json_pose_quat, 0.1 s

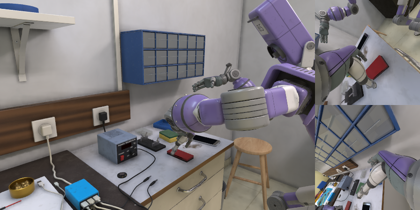R 592 -75 985, -10 95 -29, 99 7 -11, 96, tips 15 -12 123, 21 106 124, 4 106 125, -13 107 122. L 438 319 782, 39 0 -92, 0 100 0, 54, tips 15 1 125, 15 -93 125, 6 -44 74, -10 -40 66. Camera -75 975 1180, 68 -69 -24, -71 -70 -1
{"right": {"position": [0.592, -0.075, 0.985], "rotation": [0.465, -0.570, -0.564, -0.374], "gripper": 0.096, "thumb": [0.015, -0.012, 0.123], "index": [0.021, 0.106, 0.124], "middle": [0.004, 0.106, 0.125], "ring": [-0.013, 0.107, 0.122]}, "left": {"position": [0.438, 0.319, 0.782], "rotation": [0.199, 0.001, 0.980, 0.000], "gripper": 0.054, "thumb": [0.015, 0.001, 0.125], "index": [0.015, -0.093, 0.125], "middle": [0.006, -0.044, 0.074], "ring": [-0.010, -0.040, 0.066]}}

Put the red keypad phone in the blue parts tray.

{"left": {"position": [0.438, 0.319, 0.772], "gripper": 0.048, "thumb": [0.015, -0.002, 0.125], "index": [0.015, -0.090, 0.125], "ring": [-0.010, -0.040, 0.065]}}
